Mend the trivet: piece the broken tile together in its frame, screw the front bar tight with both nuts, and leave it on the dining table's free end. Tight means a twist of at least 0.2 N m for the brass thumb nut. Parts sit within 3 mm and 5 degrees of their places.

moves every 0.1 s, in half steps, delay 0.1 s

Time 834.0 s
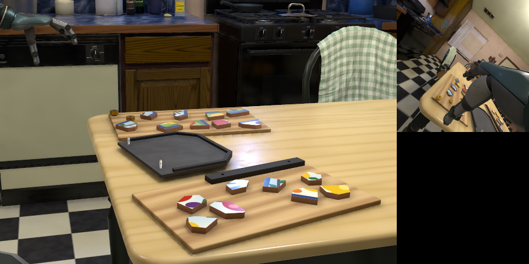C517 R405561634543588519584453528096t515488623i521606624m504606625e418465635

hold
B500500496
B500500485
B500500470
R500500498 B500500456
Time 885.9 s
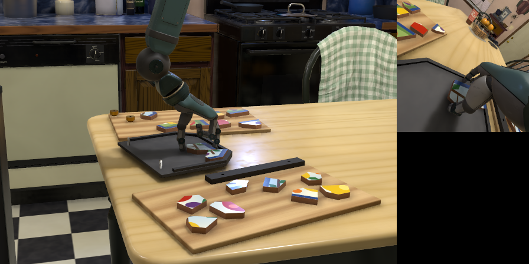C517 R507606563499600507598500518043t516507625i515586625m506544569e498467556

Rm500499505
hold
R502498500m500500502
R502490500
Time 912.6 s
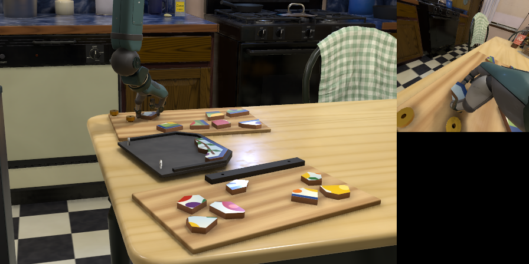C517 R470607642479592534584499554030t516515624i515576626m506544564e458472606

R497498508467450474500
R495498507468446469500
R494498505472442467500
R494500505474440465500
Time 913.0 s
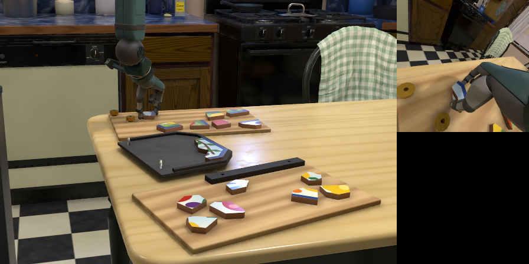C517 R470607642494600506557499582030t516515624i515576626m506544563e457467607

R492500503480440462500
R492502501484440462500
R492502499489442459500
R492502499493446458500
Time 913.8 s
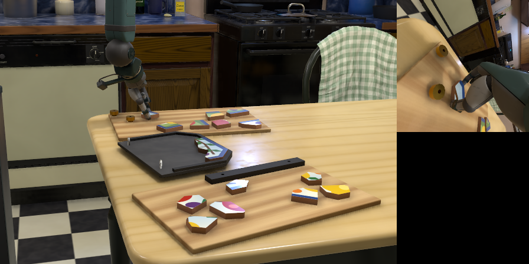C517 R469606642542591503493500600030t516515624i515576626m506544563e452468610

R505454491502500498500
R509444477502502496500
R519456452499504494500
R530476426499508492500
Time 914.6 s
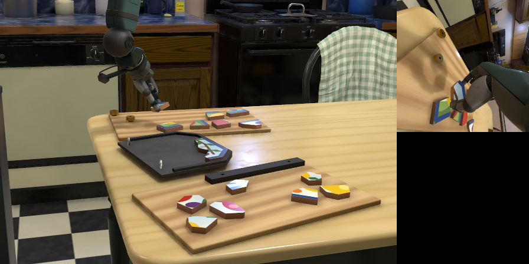C517 R481595615550586498505500600030t516515624i515576626m506544563e467461601

R553504379499526490500
R551504384497526490500
R545508396497522488500
R538512413497518488500
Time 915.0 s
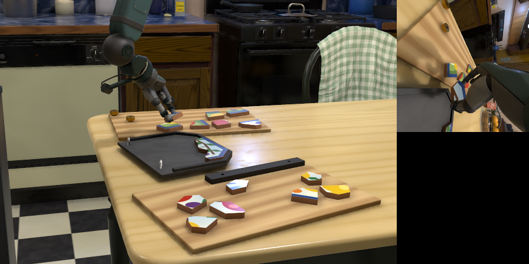C517 R491596591555582488522500597031t514514624i516575625m506545563e481467588

R526512441497514492500
R514508466t502514499i501487498
R508504485500502496500
hold
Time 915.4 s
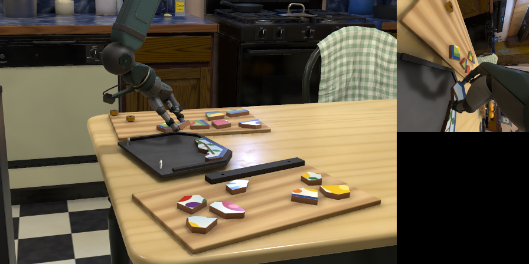C517 R494598582558580483528500596031t515514624i516575625m506545563e485471581

R502500498500500500500
hold
hold
R500502500
R500506500500500500500
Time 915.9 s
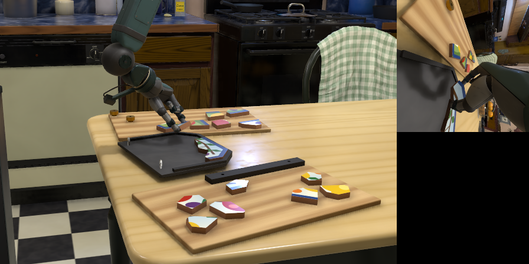C517 R495598582558580483529500596031t515515625i516575625m506545563e486471581

R500514498
R500524498
R500528500
R500528500
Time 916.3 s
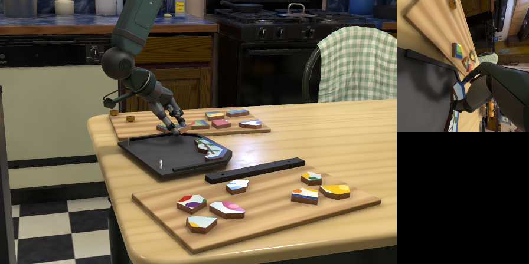C517 R495602582558580483529500596031t515515625i516575625m506545563e485476580

R500522500
R498514498
R498508500497494492500
R496504500496490486500t502511499i501490499
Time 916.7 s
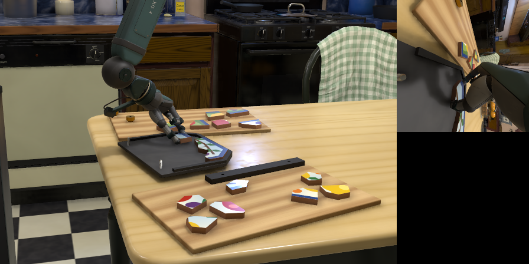C517 R495606582558579483528500596031t515515625i515575625m506545563e484479580

R496502498496490486500t500504500i500496500
R500502498497494490500t500499500i500501500
R500502498499496494500t500497500i500503500
R500500500t500496500i500504500
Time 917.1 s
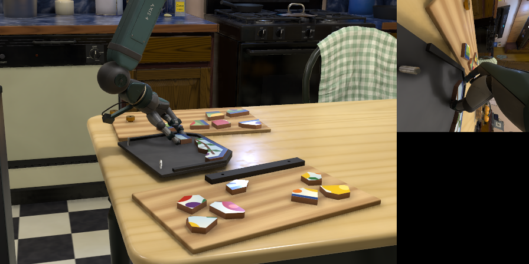C517 R494606582566574485522500597033t515513625i515577626m506545563e483483580

hold
Rt500499500i500503500m500499502
R500492500m500499506
R500484500t500501500m500498507
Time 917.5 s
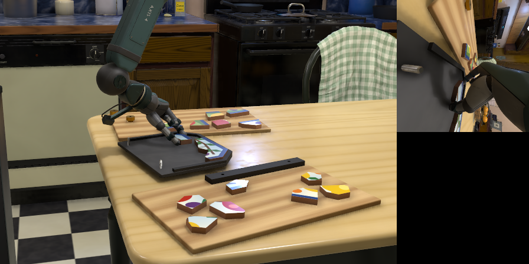C517 R494606582567573485522500598037t515511625i515581626m506544564e483482580

R502480500502504504500m500499507
R502482498505510509500m500500505
R506486499515522522500
R506490499524536534500m500501502
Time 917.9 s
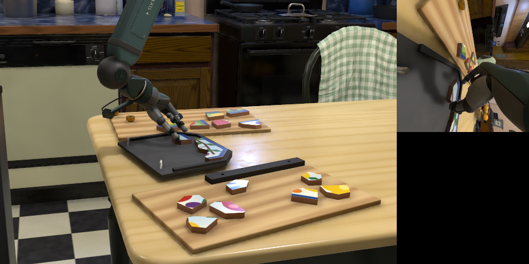C517 R494602582562577484527498596036t515511625i515582626m506543573e485477580

R508492499532546537500
R508492499536550536500
R508492497540554534500
R506492495544554529500
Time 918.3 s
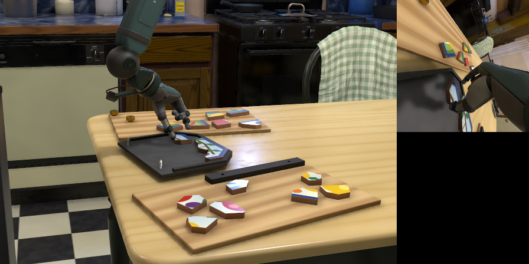C517 R495601582534593489559488580037t515511625i515582626m506544574e488470577

R505494493543548521500
R503498494538540514500
R502506496525526507500
R500514498510512503500
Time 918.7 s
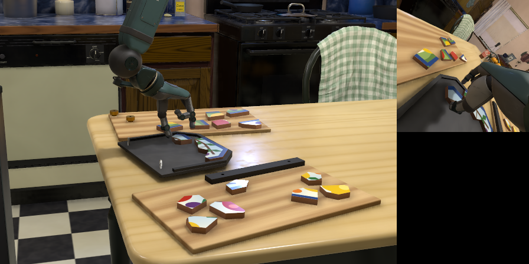C517 R495600582519598508584479551037t515511625i515582626m506544574e490472574

R502516500
R500516500500500500500
hold
hold
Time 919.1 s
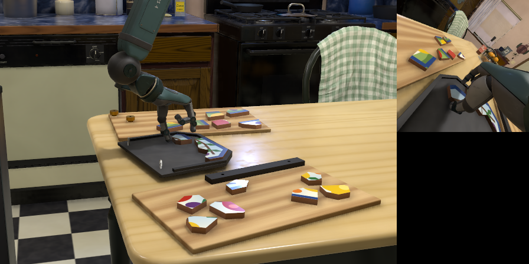C517 R495604582519598511585479548037t515511625i515582626m506544574e489475574

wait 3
R502500498
R504500498500502500500
R508500497
R508500497500502500500
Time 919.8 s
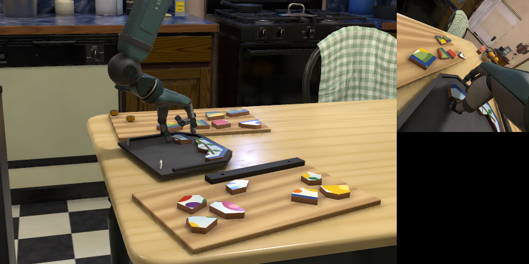C517 R496604581519598510586479547037t515511625i515582626m506544574e490475573

R508500499
R508500503
R513500507
R517500510
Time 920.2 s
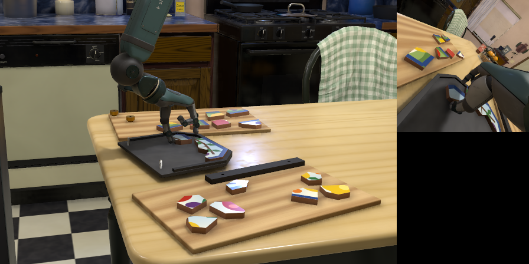C517 R498604581519598510586479547037t515511625i515582626m506544574e490474573

R521500512
R519500512t500501500
R519500510
R519500510
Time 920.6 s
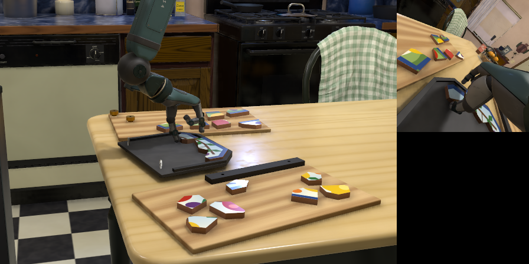C517 R502604584519598510586479547037t515511625i515582626m506544574e490473573

R515500508t500501499
R511500505
R504500504
hold
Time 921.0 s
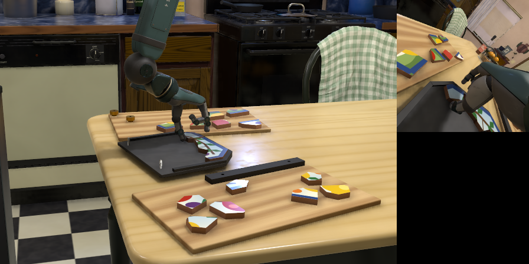C517 R505604585519598510586479547036t515512624i515582626m506544574e490473573

R500500500t500500501
hold
hold
R500486500
R500472500
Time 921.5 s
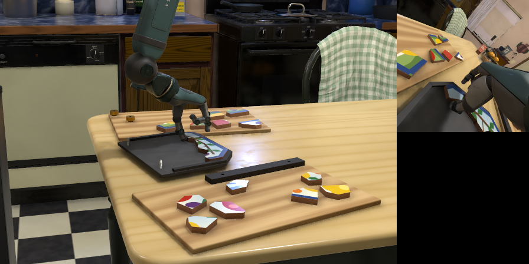C517 R505604585519598510586479547036t515512625i515582626m506544574e490472573

R500458500498498500500
R500454500494494501500
R500468504482484502500
R501488508468472506500
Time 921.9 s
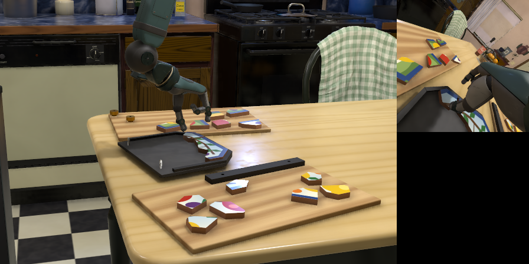C517 R505595585518598507584481550036t515512625i515582626m506544574e491462574

R499498512457460509500
R499500512453452509500
R499502512453446511500
R500502514453444513500
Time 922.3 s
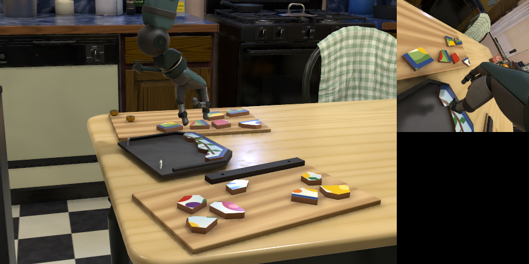C517 R504595587515597481565505576036t515512625i515582626m506544574e488453577

R500502514457442513500
R497502512459440515500
R497502510462440516500
R497502510466438518500
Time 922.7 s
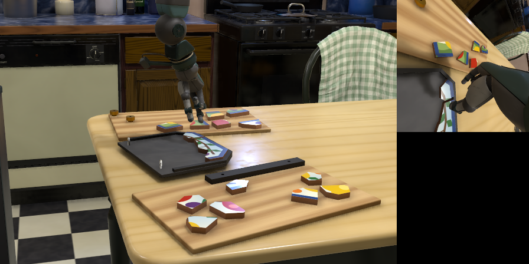C517 R505595588519589458525536590036t515512625i515582626m506544574e486449581

R497502510468438520500
R497502508470438521500
R497502506472436523500
R497502506477436525500
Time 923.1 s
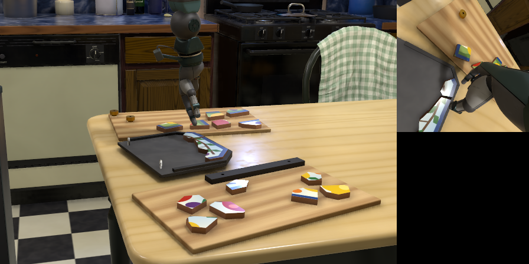C517 R504595590529581449478557579036t515512625i515582626m506544574e484450584

R496500504479438527500
R496500504481438528500
R498500504483438530500
R500500502488440534500
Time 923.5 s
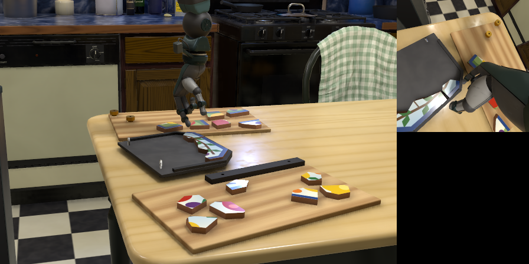C517 R504595591536580453435558549036t515512625i515582626m506544574e483455586

R500500502490442535500
R500500502492444537500
R500500502494448539500
R502500502498454536500
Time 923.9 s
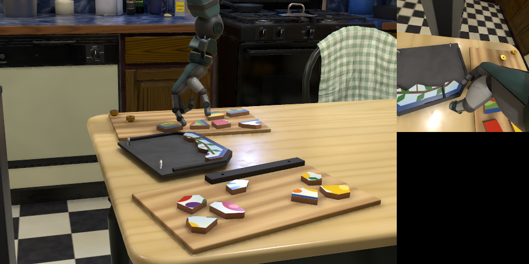C517 R504595592532587462409539512036t515512625i515582626m506544574e482463586

R502508502499466528500
R500518502500478518500
R498528500
R498534500500498502500
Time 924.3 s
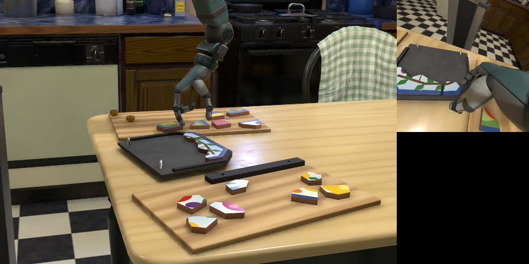C517 R504598592524592468403522490036t515512625i515582626m506544574e482471586

R500530500
R500520500
hold
hold
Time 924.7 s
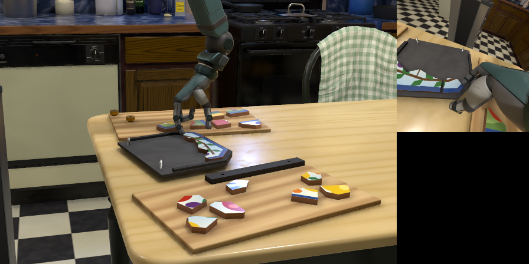C517 R504604593524592468403521490036t515512625i515582626m506544574e481477585

R500500500
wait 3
R502500500
R506500499
R510500497500502500500
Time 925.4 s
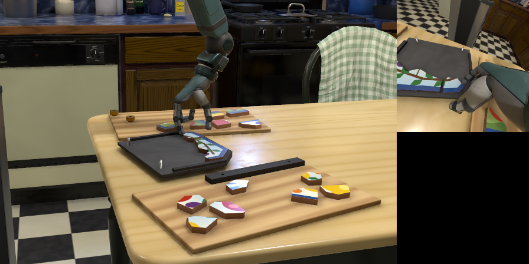C517 R505604593524592468403522490036t515512625i515582626m506544574e482477585

R512500497
R508500499500502500500
hold
hold
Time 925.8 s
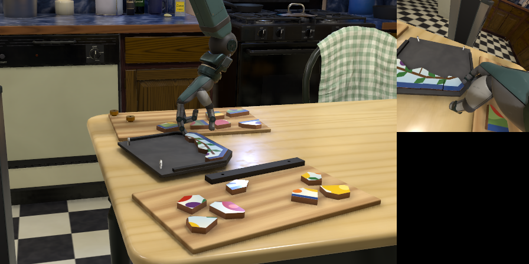C517 R506604592523592468403521491036t515512625i515582626m506544574e482478584

hold
hold
R500490500
R500480500
R500462498500506496500
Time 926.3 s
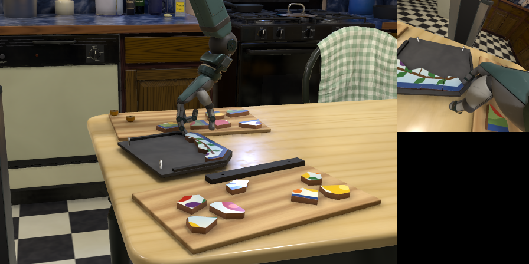C517 R506602592523592468403521491036t515512625i515582626m506544574e482476584

R501448494497514490500t500503500i500496500
R504452483496534480500
R507470471495552470500
R509488457494566466500t500504499i500496499
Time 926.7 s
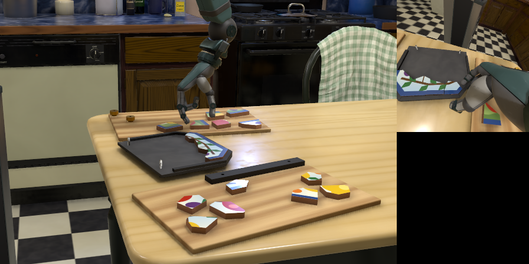C517 R507593590527588461406532508032t515514625i515579626m506544574e485461583

R514498448496574464500t500501500i500500499
R518500442498578466500i500501500
R518500442498580468500
R518500442501582470500
